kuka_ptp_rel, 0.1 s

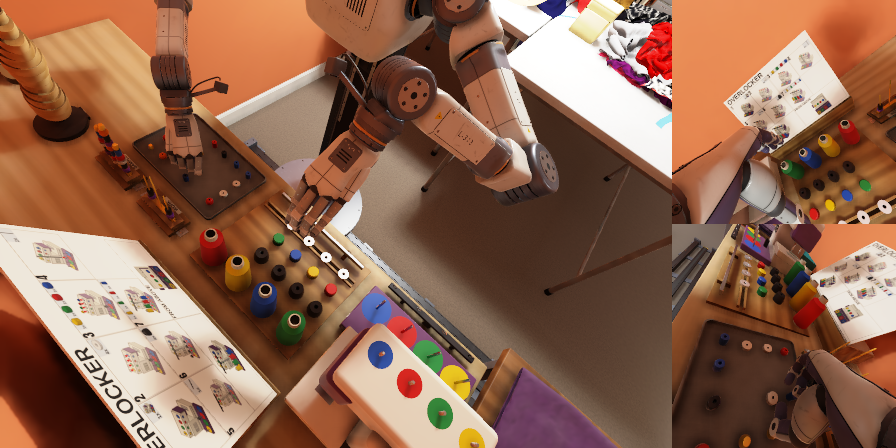R joints 39 38 -66 97 57 -48 -9, 498 -81 796, 0 0 -100, 51 86 0, 14, tips 17 27 106, 17 68 108, 6 43 75, -10 40 66, -22 39 60. L joints 43 62 -30 126 55 -90 45, 500 290 1074, 0 0 -100, -100 0 0, 96, tips 15 12 123, 21 -106 124, 4 -106 125, -13 -107 122, -28 -104 102. Torso joints 745. Base. Camera 790 448 1550, -50 -19 -85, -65 73 22

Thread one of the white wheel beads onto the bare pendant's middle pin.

R: PTP_REL {A1 -0.64, A2 -0.40, A3 -0.26, A4 -1.18, A5 -0.22, A6 1.05, A7 -0.72}
R: GRIP(14.2)
